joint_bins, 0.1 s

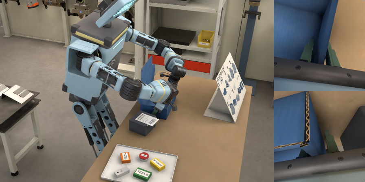R joints 95 26 -107 86 -72 83 57, 392 -129 24, -48 0 -88, -1 -100 0, 28. L joints 78 25 -81 86 90 -98 -119, 395 116 23, -44 -1 -90, 0 100 -1, 28. Torso joints 487. Base. Camera 796 -1691 1148, -27 82 -51, 95 31 0

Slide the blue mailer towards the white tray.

131 130 129 132 130 130 130 65 130 129 130 130 130 125 130 65 128 128 128 128
